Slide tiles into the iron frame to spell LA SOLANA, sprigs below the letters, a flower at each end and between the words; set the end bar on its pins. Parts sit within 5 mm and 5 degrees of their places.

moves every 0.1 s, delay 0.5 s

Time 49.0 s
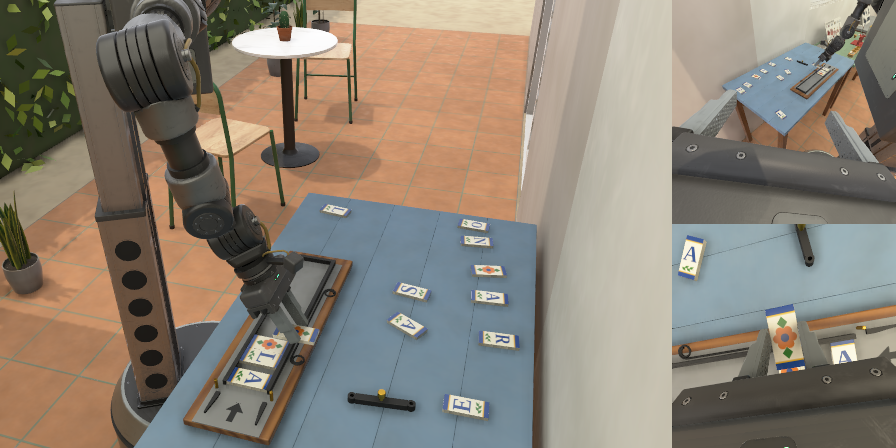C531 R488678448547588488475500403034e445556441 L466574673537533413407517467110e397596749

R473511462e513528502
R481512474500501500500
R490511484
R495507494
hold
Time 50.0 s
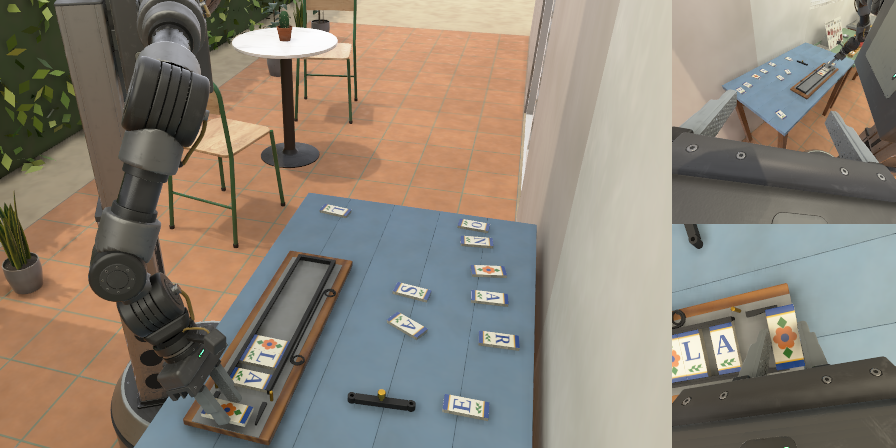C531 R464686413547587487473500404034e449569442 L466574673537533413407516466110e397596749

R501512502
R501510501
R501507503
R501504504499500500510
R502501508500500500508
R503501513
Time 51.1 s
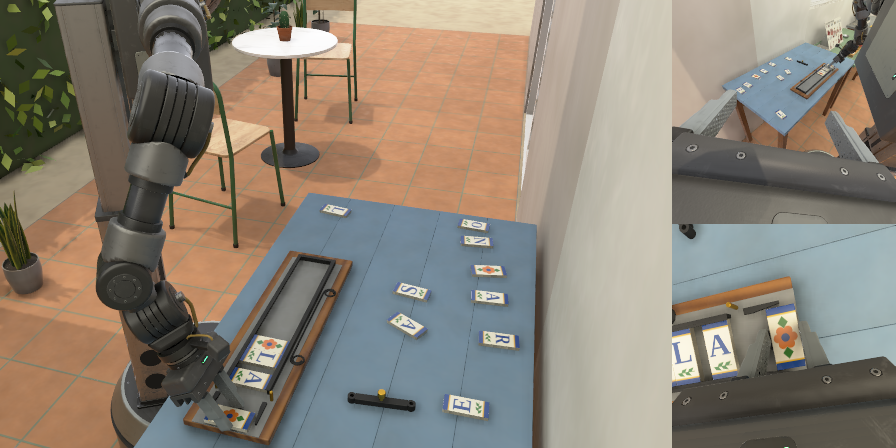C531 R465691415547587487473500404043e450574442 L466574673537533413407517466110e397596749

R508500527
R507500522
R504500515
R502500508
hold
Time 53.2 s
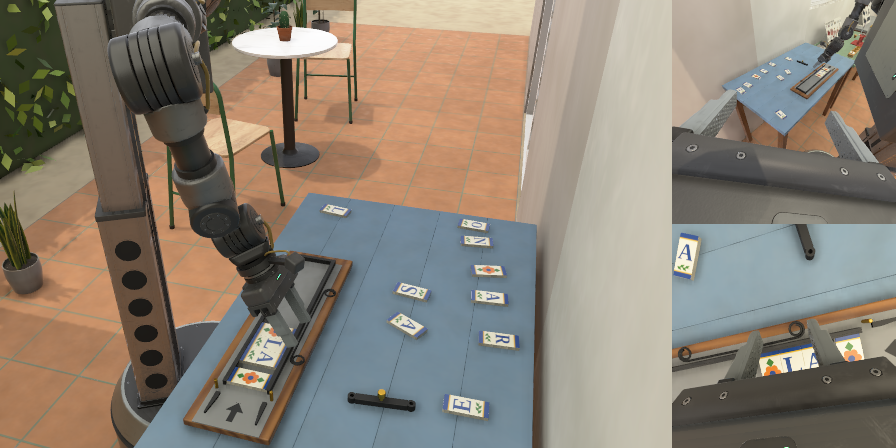C531 R491679454544589486470500405056e448558441 L466574673537533413407516466110e397596749

R544501537501503503500
R544503537500502503500
R544504538500502502500
R543506537501503502500
R540508535501502502500
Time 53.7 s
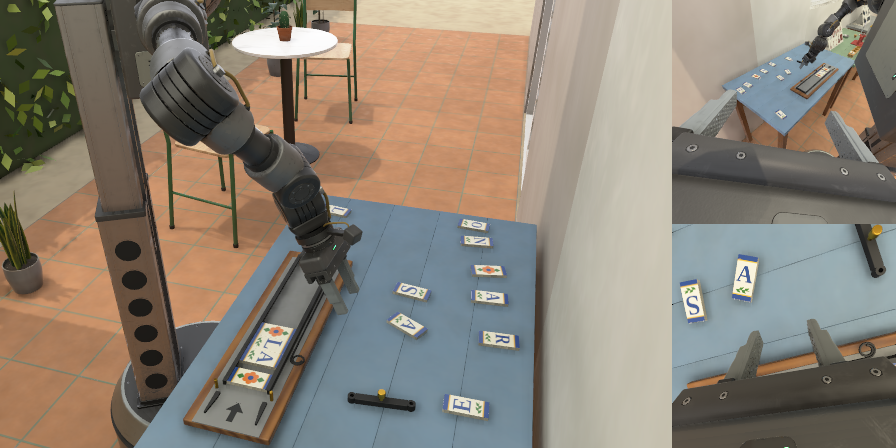C531 R514677473540590486466500406056e458569444 L466574673537533413407517466110e397596749

R534510530
R524511521
R514511512500501500500
R505507504
hold
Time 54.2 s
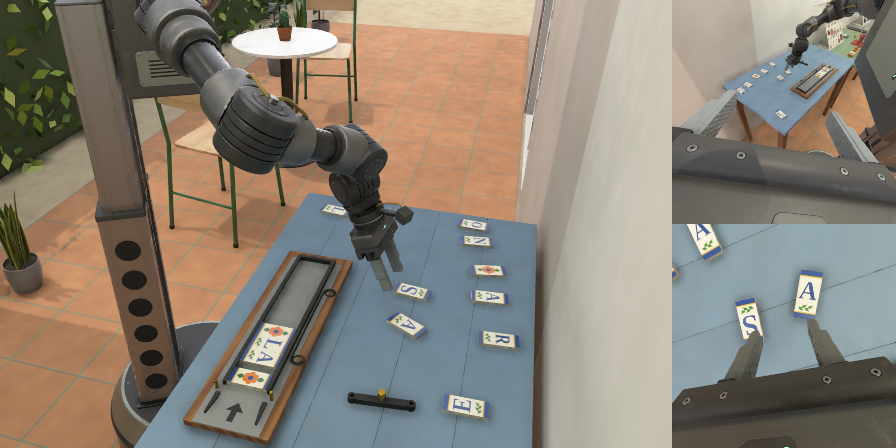C531 R536679492536592486462501408056e478586456 L466574673537533413407517466110e397596749

hold
hold
hold
R500509500
R500518500499499500500
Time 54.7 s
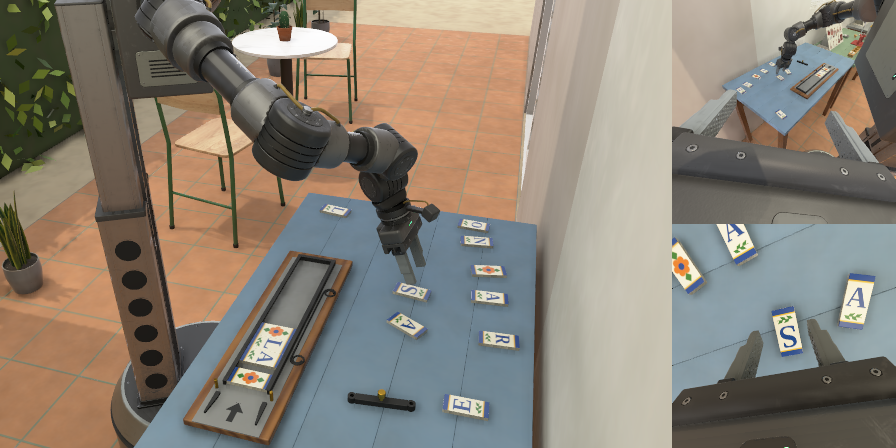C531 R547684502534593486460500408056e488593466 L466574673537533413407516466110e397596749

R500524500
R500524500500500500494
R500518499
R500512500
hold
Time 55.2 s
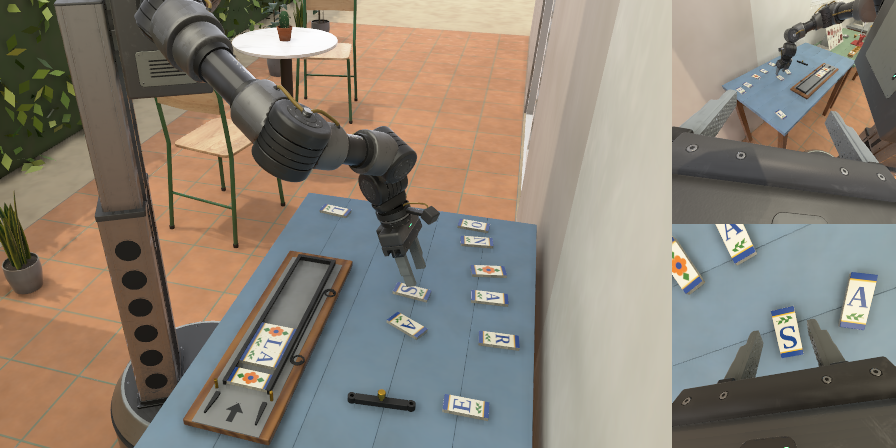C531 R546686502534593486460500408056e488594466 L466574673537533413407516466110e397596749

hold
hold
R500500500500500500470
hold
hold
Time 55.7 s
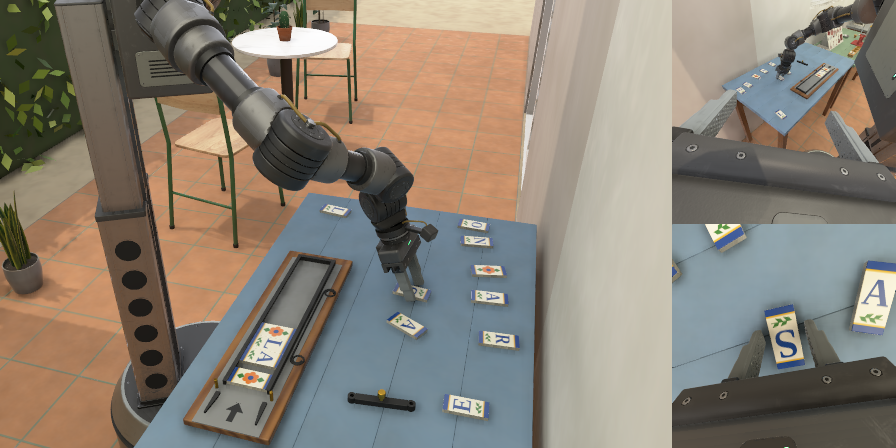C531 R547695502534593485461500408050e488599469 L466574673537533413407516466110e397596749

hold
hold
hold
R500493500
R499486498
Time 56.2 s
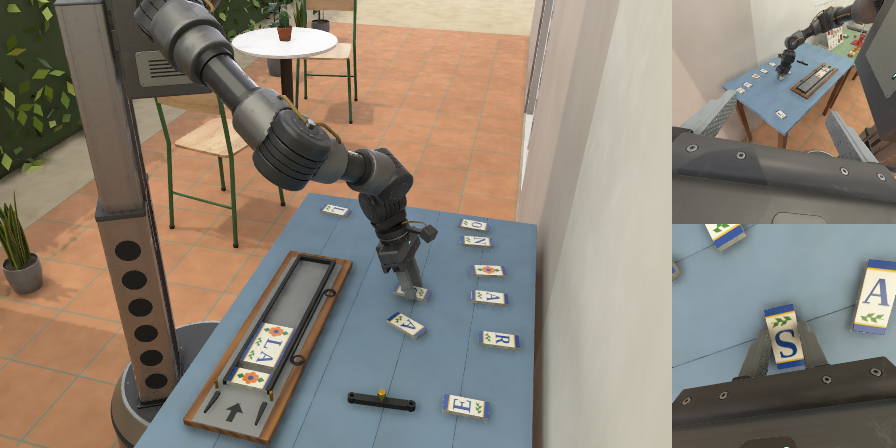C531 R547695502534593485461500408034e488599469 L466574673537533413407516466110e397596749

R492477491500501499500
R483473483501504499500
R473474473504512498500
R468480468508520497500
R468486468510526496500
R471490471511528496500
R473493473511529496500
R474494474511529495500
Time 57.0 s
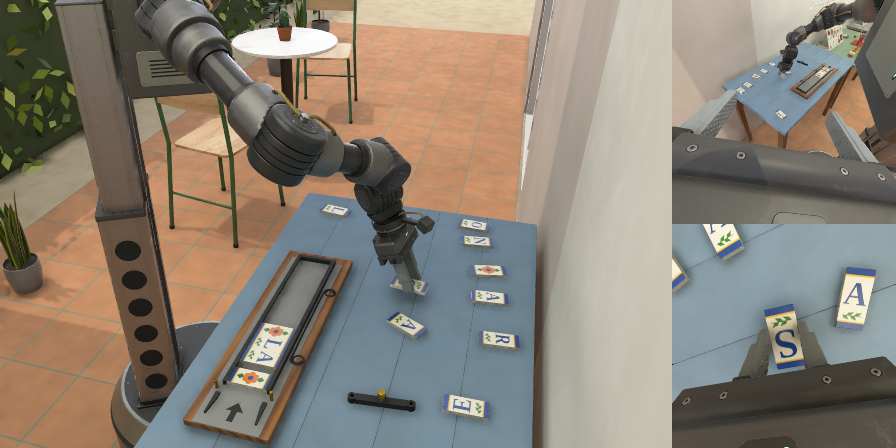C531 R544688498535592485459501409034e485594464 L466574674537533413407516466110e397596749

R474494474511529495500
R473495473510528495500
R473496473510528496500
R473496473511528496500
R474496473511529496500
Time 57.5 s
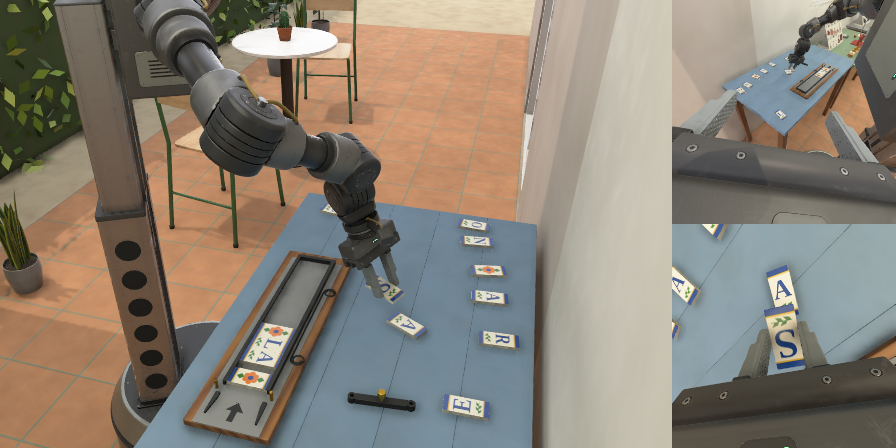C531 R529681483534593485425517436034e471583451 L466574673537533413407516467110e397596749

R473497473511529497500
R474498474511528501500
R474498474512528504500
R475498475512528506500
R475499474511528508500
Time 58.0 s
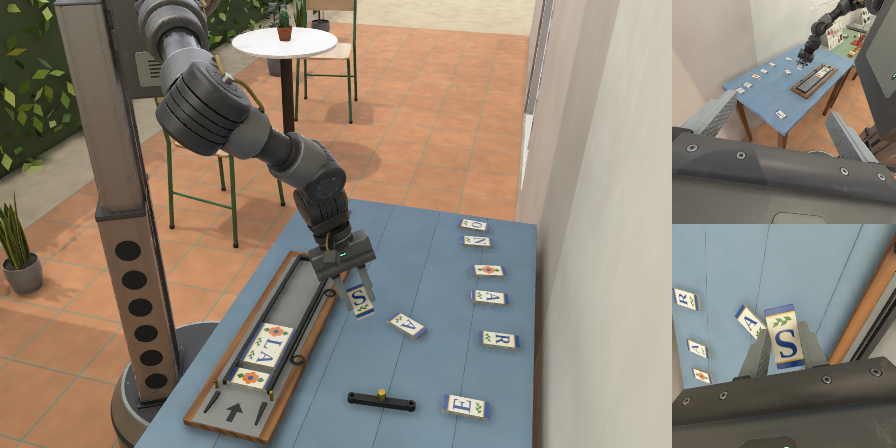C531 R516678470534593485407532483034e460571445 L466574673537533413407517466110e397596749

R475499474510529509500
R475500475509529509500e492495498
R475500475507529509500e494497499
R476500476506528510500
R474500475505529511500
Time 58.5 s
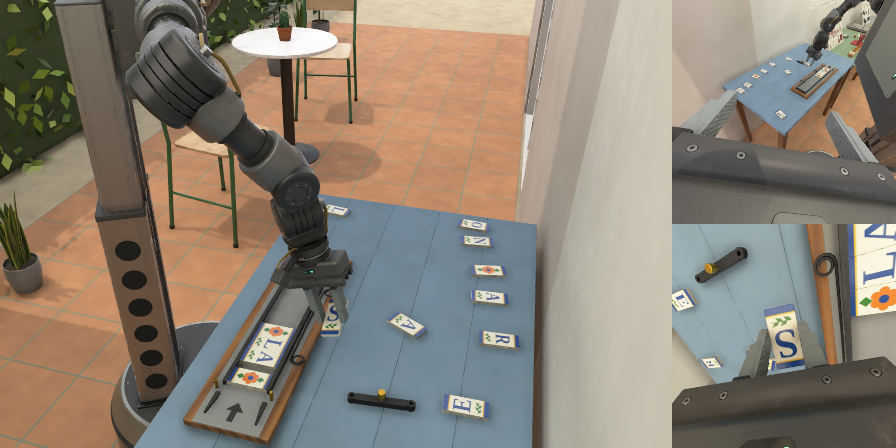C531 R503677457526596488411528536034e453560442 L466574673537533413407517466110e397596749

R475501475505529511500
R476502475503529511500
R476502475502528511500
R476503475500528512500
R475503475499528512500
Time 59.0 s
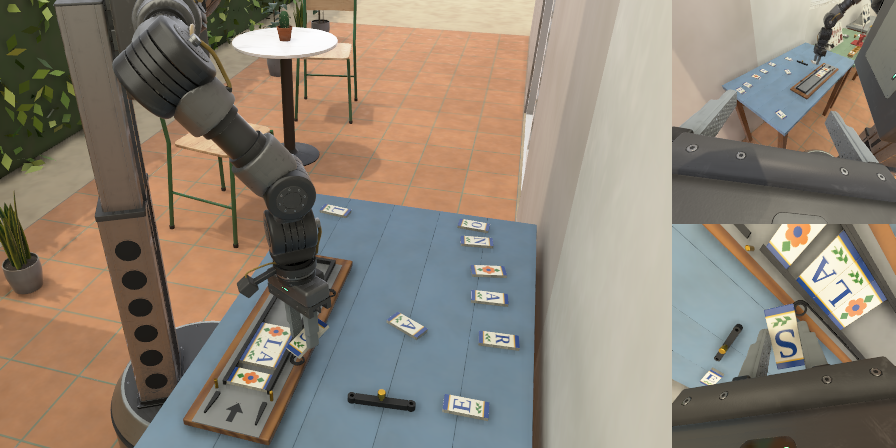C531 R491677444506600495438508578034e450557442 L466574673537533413407517466110e397596749

R474504474498528513500
R472506472498526514500
R471509472498521513500
R473512472499515511500
R479514479499509507500
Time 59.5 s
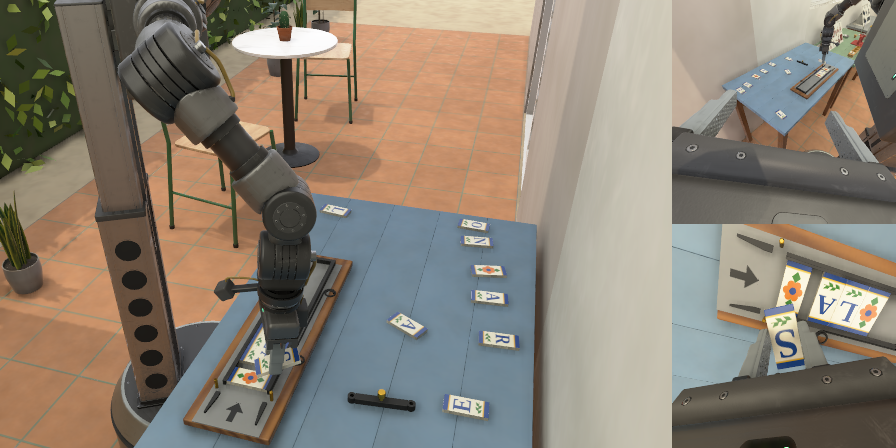C531 R478678431485599502483495598034e452560442 L466574673537533413407517466110e397596749

R488512488
R494507494499500501500
R498502498
hold
hold
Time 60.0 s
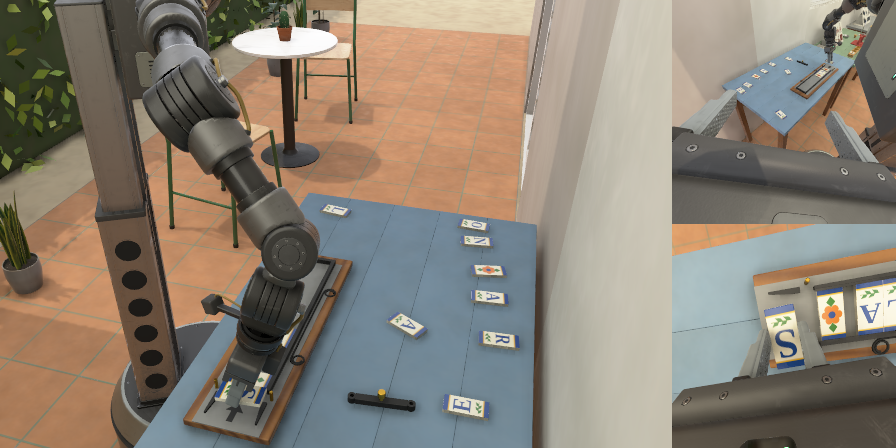C531 R465682417467594509524499597034e458572444 L466574673537533413407516466110e397596749

hold
hold
R499506501500501500500
R498512503
R498514503
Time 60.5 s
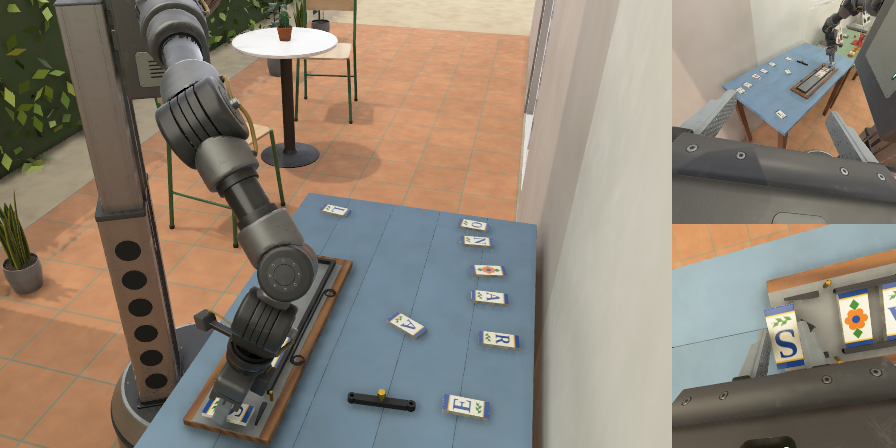C531 R462685414464593510527500596034e460578446 L466574673537533413407516466110e397596749

R499512502
R500508502
R501505504500500500510
R503501508500500500508
R504500513
R505500518
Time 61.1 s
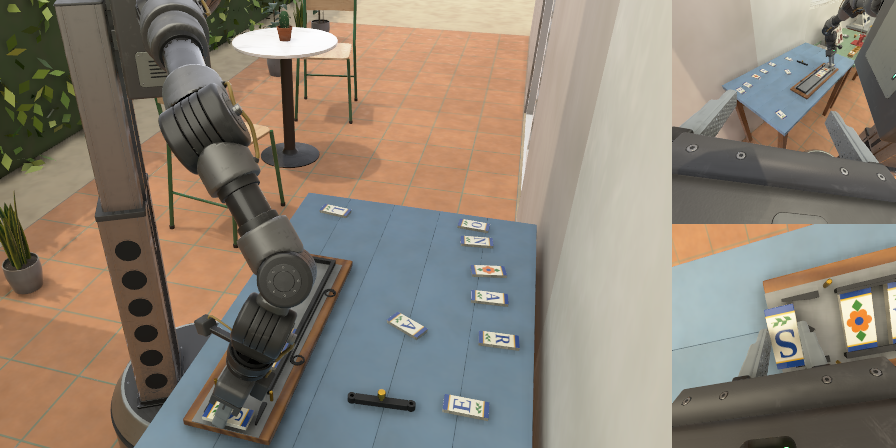C531 R461689414464593510528500596034e460581446 L466574673537533413407516466110e397596749

R506499522
R508499526
R508499527
R508499528
R508500527
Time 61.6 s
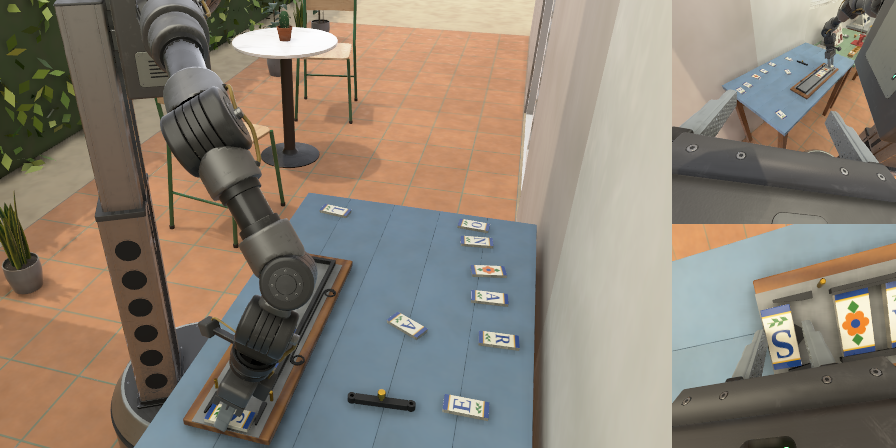C531 R462691417464593510528500596042e460581446 L466574673537533413407517466110e397596749

R506500522
R505500515
R502500508
hold
R500500501
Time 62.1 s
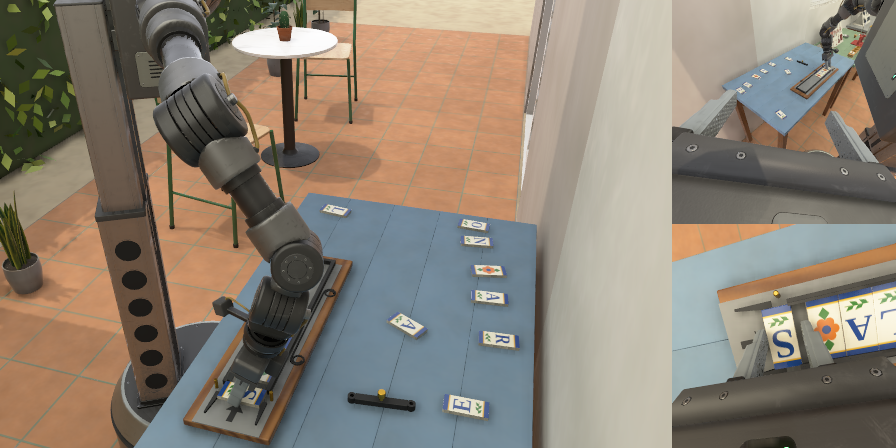C531 R466691430464593510528500596042e459576445 L466574673537533413407516466110e397596749

hold
hold
R500494500
R502487502
R510482511500499500500
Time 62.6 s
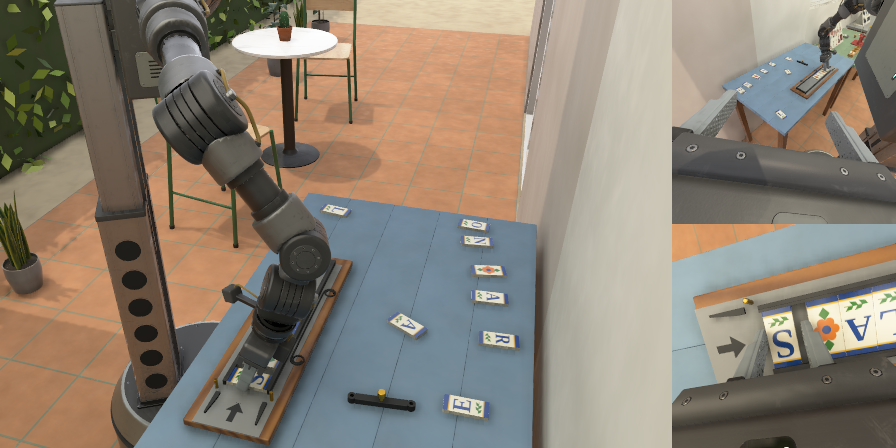C531 R467691437464593510528500596042e459576445 L466574673537533413407517466110e397596749

R520481522500497500514
R531484532500493501500
R536488536501488502500
R539491540501481502500
R538493540500476503500e530520516
R535495538500473503500e537519520
R533496535500473503500e541513523
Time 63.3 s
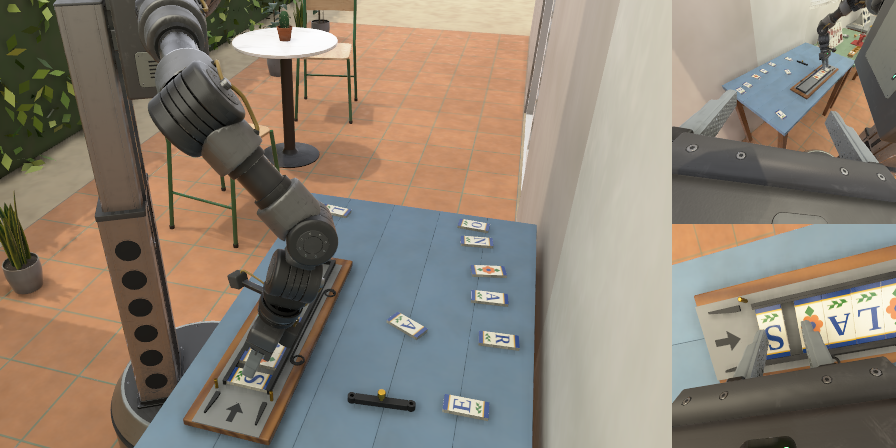C531 R471685441464593509526500597047e459572444 L466574673537533413407517466110e397596749

R533496535500472503500e544503526
R535496536499471503500e550497532
R537496538498469503500e553494538
R537496538498469503500e551494542
R536496538498470502500e548491545
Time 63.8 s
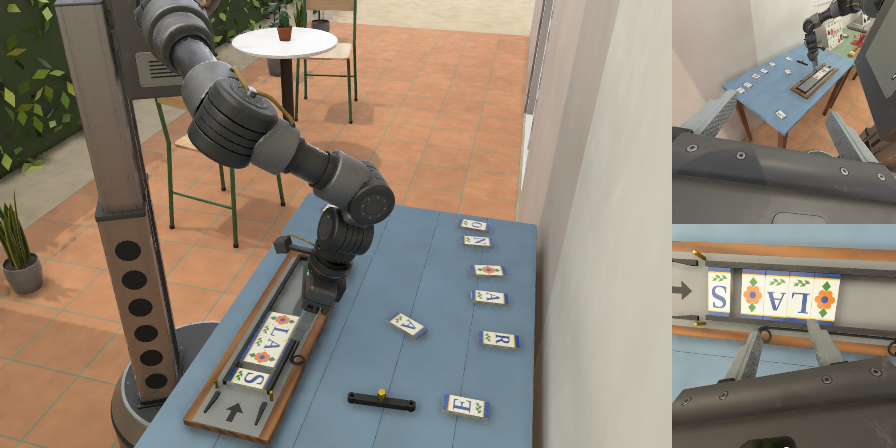C531 R489680460460592498493500600056e471580451 L466574673537533413407517466110e397596749

R536497539498469502500e547489551
R536498538498469502500e544486555
R537498538497469502500e539487557
R537498538497470501500e533487557
R537498539497469501500e527492556
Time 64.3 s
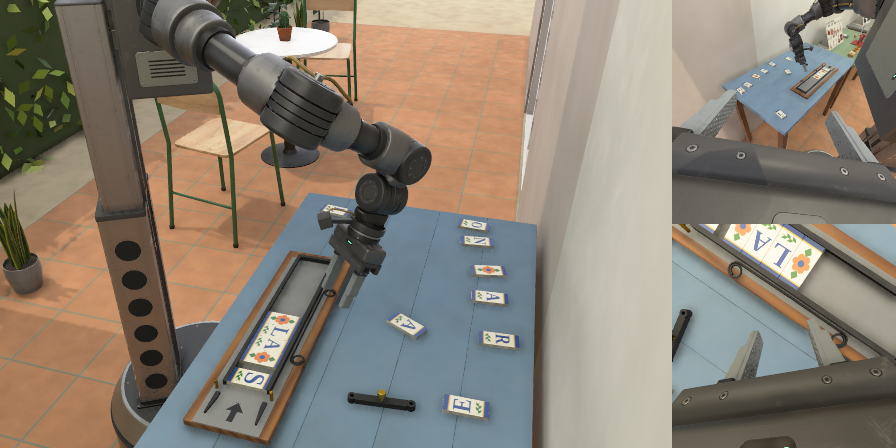C531 R506678478462589476445500584056e495580467 L466574673537533413407516466110e397596749

R537498538497469501500e521497553
R536499538497469500500e516499549
R536500538497469500500
R536500538497469500500
R537500539497469499500
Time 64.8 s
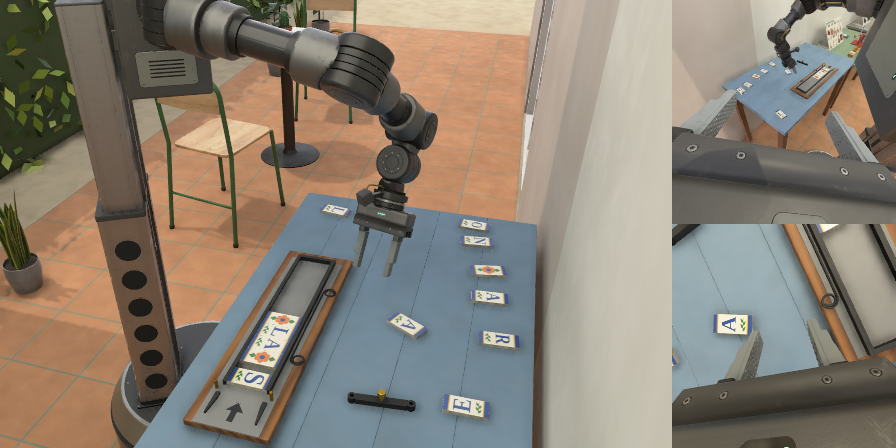C531 R524677497478587456410500544056e515574495 L466574673537533413407516466110e397596749

R537500539497469499500
R537500538497469498500
R536501538498470498500e501503522
R536501538498469498500e499510511
R536502538498469498500e498514502
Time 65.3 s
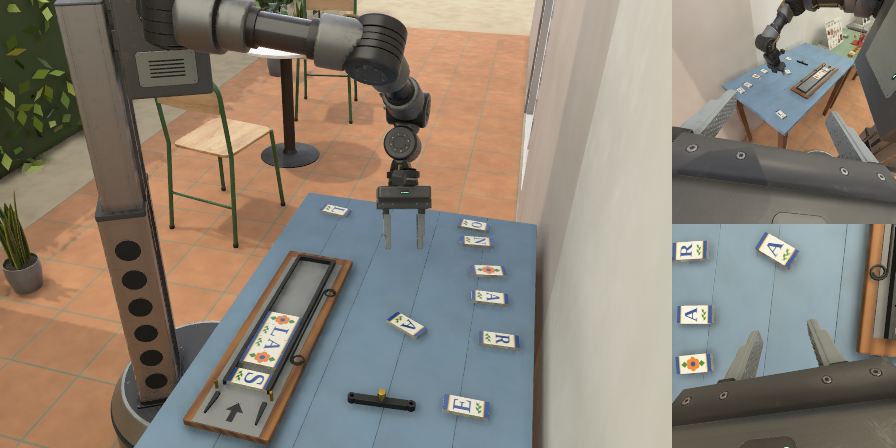C531 R542677517504584446400500492056e523573519 L466574673537533413407516466110e397596749

R537503538498469497500e498514498
R537504537498469497500e498513496
R539503540499471497500e498511500
R540504542500474497500e497514503
R538506540500481497500e497514514
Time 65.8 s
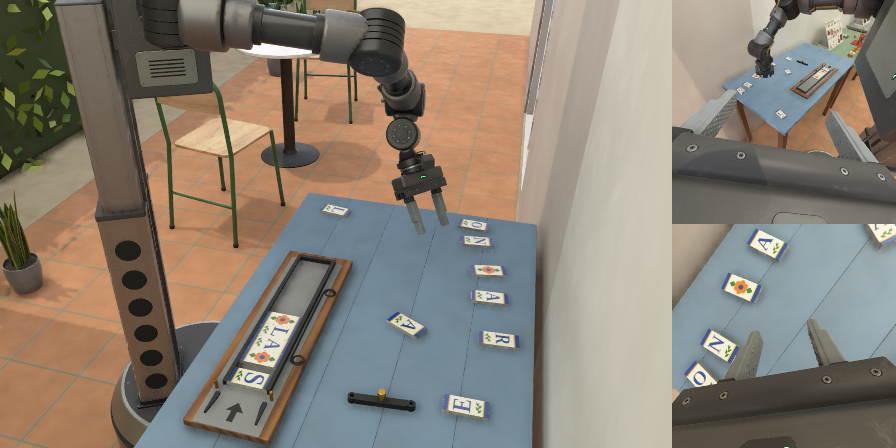C531 R561677536534581452418500442056e524575533 L466574674537533413407516466110e397596749

R534508534500488498500e496516524
R526509526501493499500
R516509517
R507507508
hold
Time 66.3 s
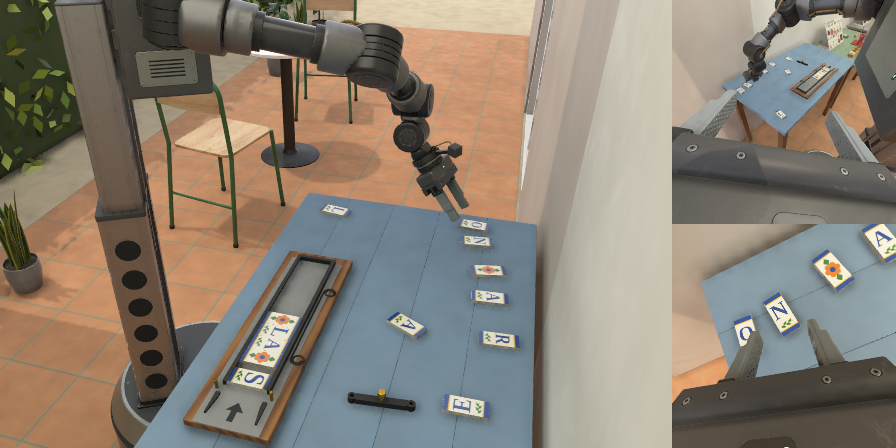C531 R580679557556578473457500410056e523581534 L466574673537533413407516466110e397596749

hold
R500500499
hold
R500503500
R500511499
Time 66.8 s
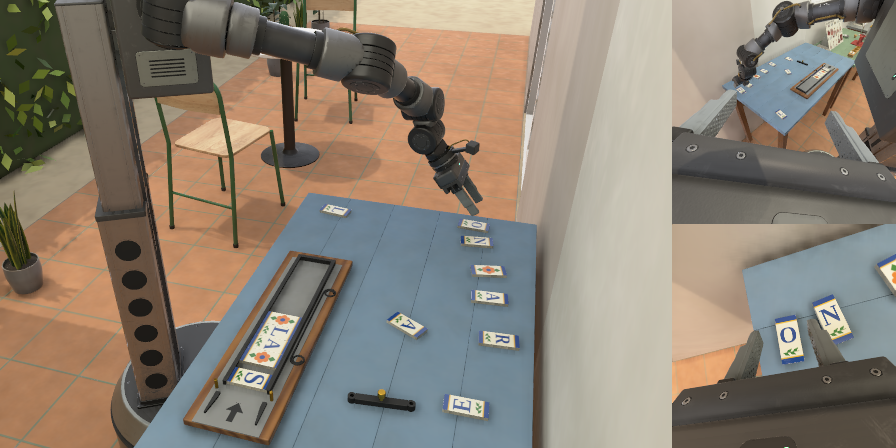C531 R591683569560577480468500405056e521588544 L466574674537533413407516466110e397596749

R500520499499501500500
R501525499
R501523499500500500494
R500517499500500500500
R500511499
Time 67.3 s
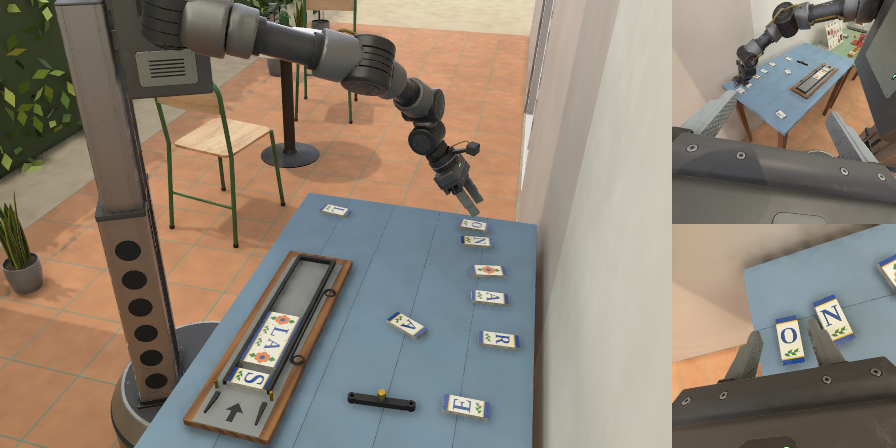C531 R591683568560577480468501405056e520588544 L466574673537533413407516466110e397596749

hold
hold
hold
R500500500500500500470
hold
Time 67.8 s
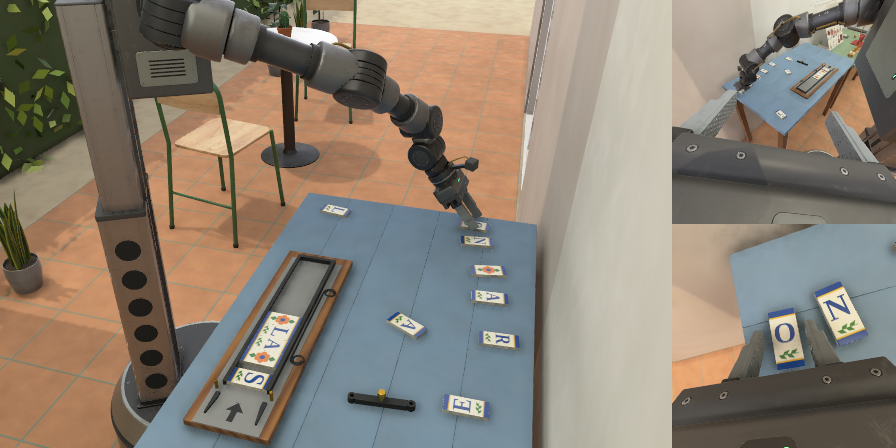C531 R591693568560577479467500406050e516597550 L466574674537533413407516466110e397596749

hold
hold
R500500499
hold
hold
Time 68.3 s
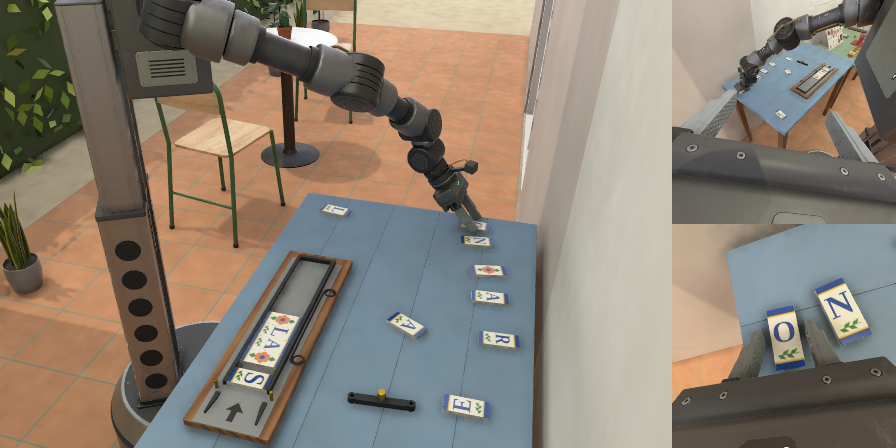C531 R591695568560577479467500406046e516599551 L466574673537533413407516466110e397596749

hold
R500493500
R498485498
R490478488
R480476476
R471478464
R465482458
R461487454
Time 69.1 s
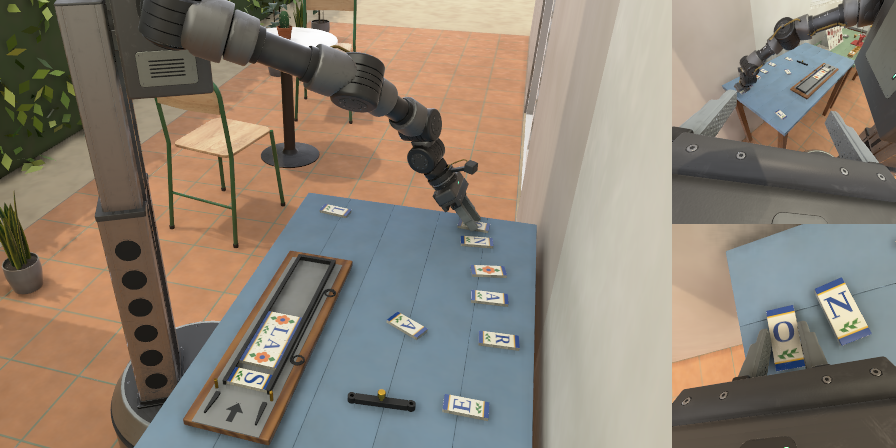C531 R591694568560577479467500406034e516598550 L466574673537533413407516466110e397596749

R461490453
R461492453500499500500e488493439
R461493454e484495441
R460494453
R460495452e476496444
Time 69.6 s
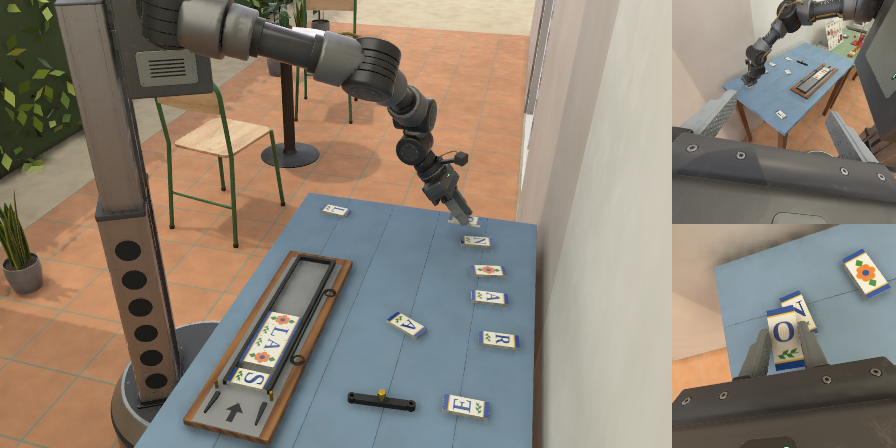C531 R581684556560577479467500406034e522585529 L466574673537533413407516467110e397596749

R461497453e471499443
R461497454500499500500e464499440
R461496454e458497441
R461497454500499500500e451498442
R461498454e445498445
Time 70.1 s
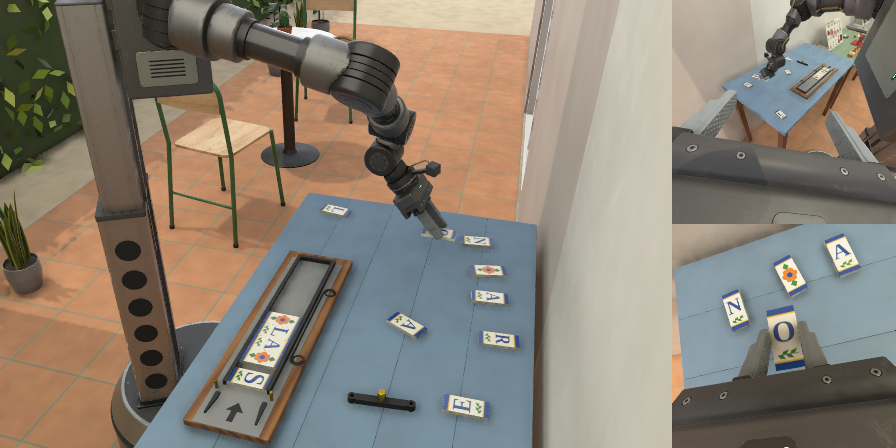C531 R562679533560577480468500405034e516580500 L466574673537533413407516467110e397596749

R461497454e440497449
R461498455501499500500e437495454
R461498455e440492462
R462498453500499499500e444488469
R462498454500499499500e450485476
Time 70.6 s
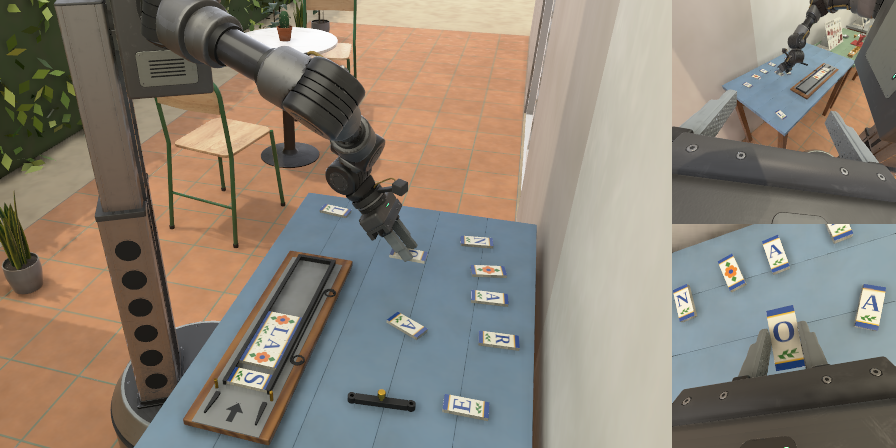C531 R543677509560577480469500405034e498579471 L466574673537533413407516467110e397596749

R462499454
R462500454500499500500
R462501454
R461501454500499500500
R461501454
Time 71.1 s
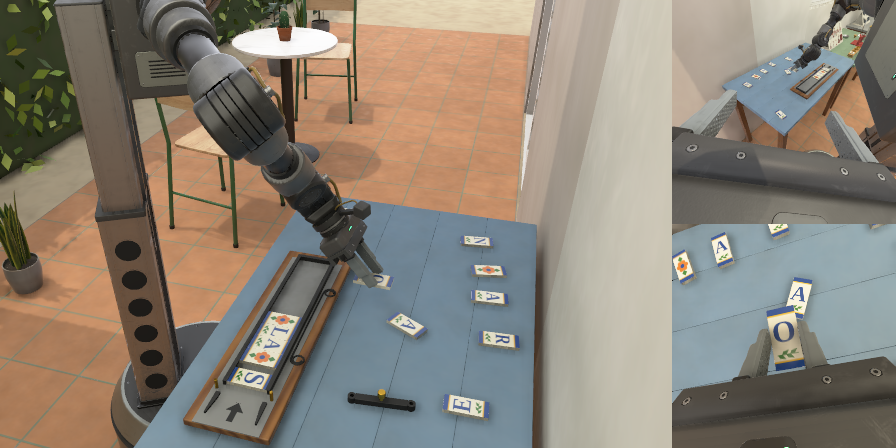C531 R523677486560578481469500405034e469576449 L466574673537533413407517467110e397596749

R461501454
R461502454e494490499 Le501500500
R461503453
R460505453499499500500
R461505453
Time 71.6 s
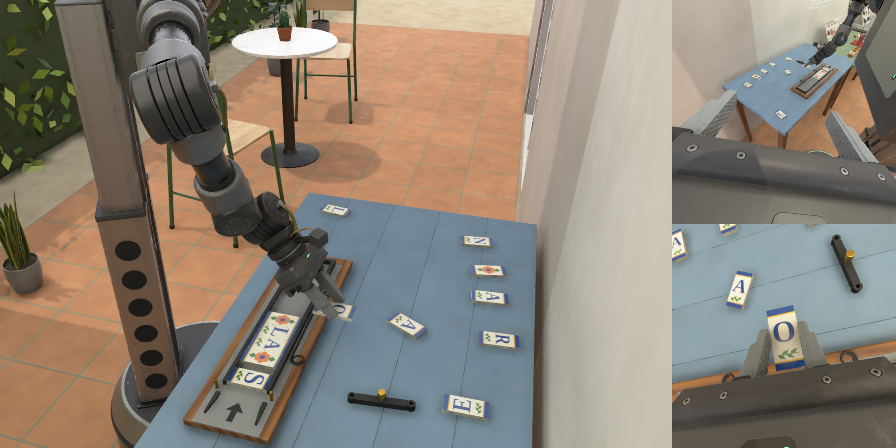C531 R504677462560578482471500404034e451567442 L466574673537533413407516466110e397596749

R462506455
R462507455
R465509458500500500500
R470510464e499530503
R478512475e493527502
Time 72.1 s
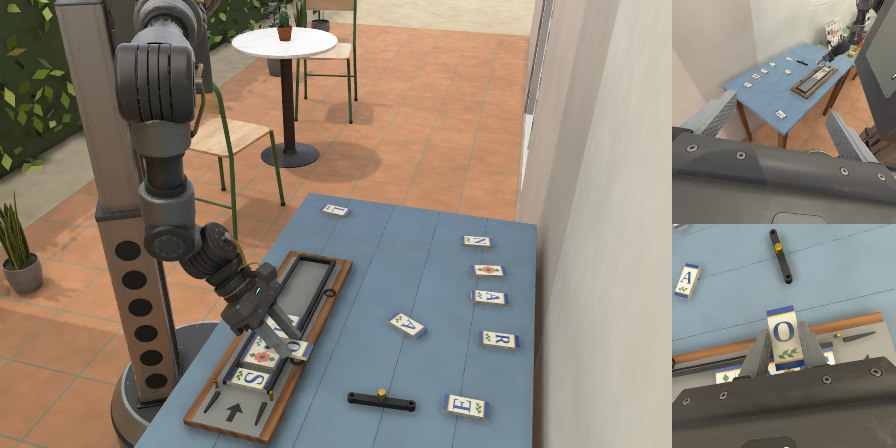C531 R485678439561577482472500404034e447562441 L466574673537533413407516466110e397596749

R484512483
R491508492
hold
hold
hold
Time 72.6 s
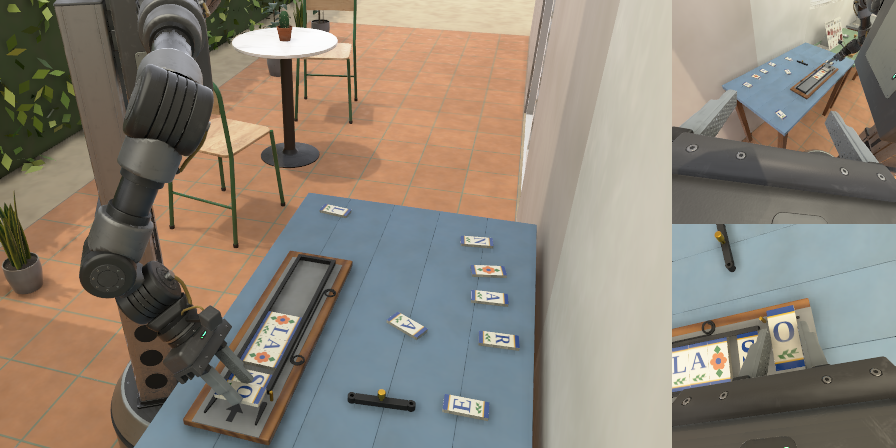C531 R468681418561577483473501404034e449573442 L466574673537533413407516467110e397596749

hold
R501506499
R502511499
R502513501
R502511502
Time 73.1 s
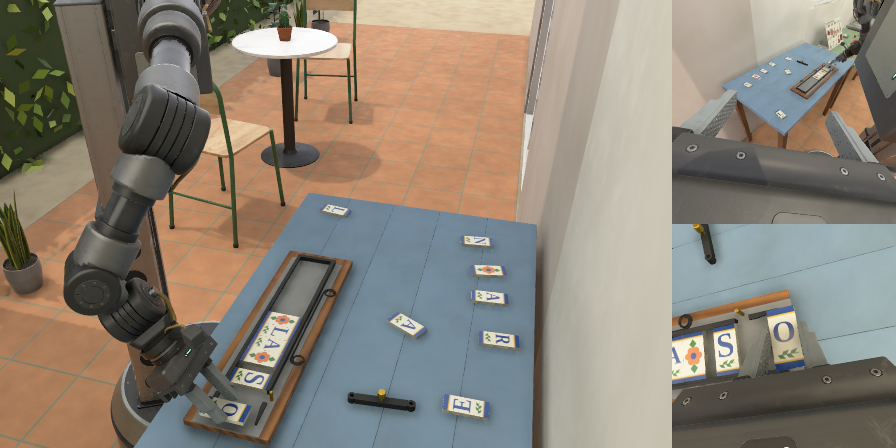C531 R464685413561577483473500404034e447579443 L466574673537533413407517466110e397596749

R501507503
R501504505500500500510
R502501508500500500508
R504501512
R506500517
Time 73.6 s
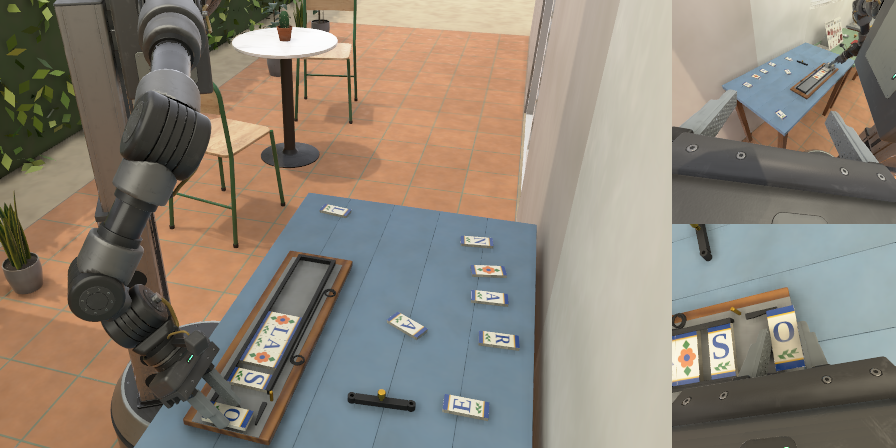C531 R464688413561577483473500404034e447582443 L466574673537533413407517466110e397596749

R507500522
R507499526
R508499528
R508499529
R508500526
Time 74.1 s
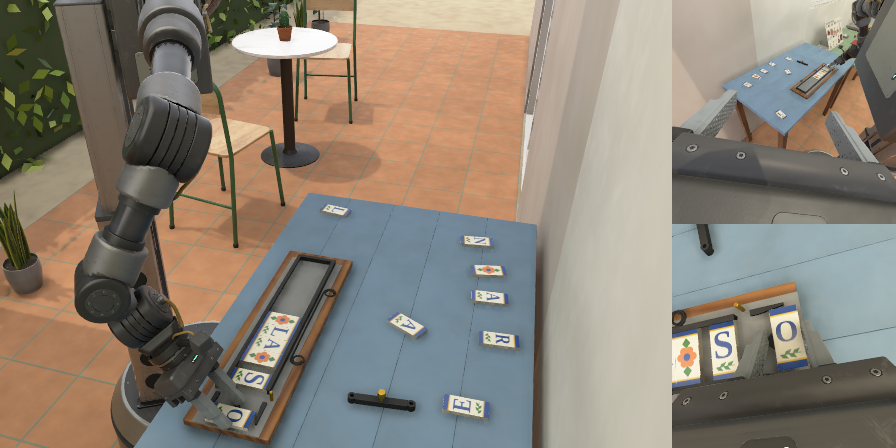C531 R465690417561577482472500404042e447583443 L466574673537533413407517466110e397596749

R506500522
R505500515500499500500
R503500508
hold
hold
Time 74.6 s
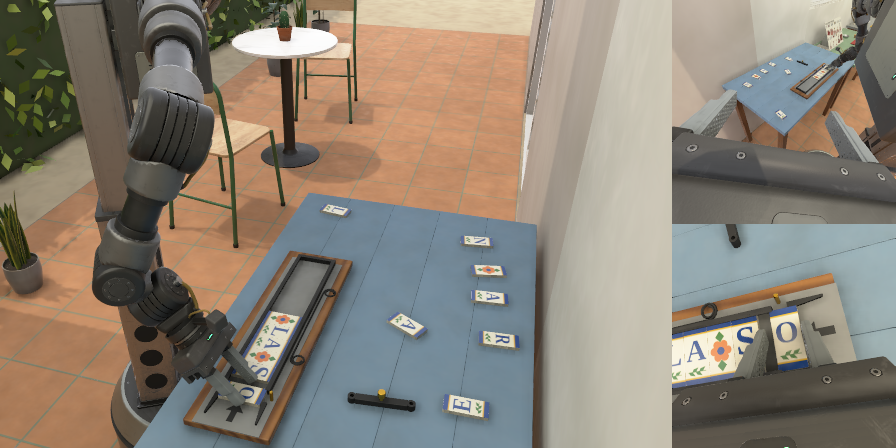C531 R469690429561577482472500404042e449580443 L466574673537533413407517466110e397596749

hold
R499493500
R501486503
R507481515
R514481529500500500514
